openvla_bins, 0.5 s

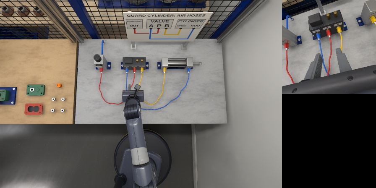R -42 -42 947, -1 -56 83, 100 -1 1, 33. Base. Camera 1125, 0 -13 -99

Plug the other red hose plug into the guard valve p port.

done
